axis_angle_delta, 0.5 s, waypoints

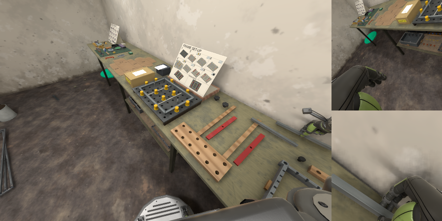R 308 -840 856, 0 1 -100, 48 -88 -1, 10, tips 15 35 124, 23 60 126, 6 60 125, -9 40 60, -21 40 55. L 302 429 1179, 0 0 -100, -100 0 0, 96, tips 15 12 123, 21 -106 124, 4 -106 125, -13 -107 122, -28 -104 102. Base. Head -10 45. Camera 100 -16 1390, 70 -12 -71, -18 -98 0

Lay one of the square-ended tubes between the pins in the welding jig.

right position: 0.3 1.1 10.4; rotation: -0.04 -0.06 1.00 2.1; gripper: 0.0; thumb: 0.2 1.5 -0.5; index: -0.1 -0.8 -0.2; middle: 0.1 -0.7 -0.3; ring: 0.0 0.1 -0.4; little: 0.0 0.1 -0.2
left position: -0.1 0.1 0.0; rotation: -0.99 0.13 0.01 0.1
base: 0.0 0.0 0.0
head: 0.1 0.0
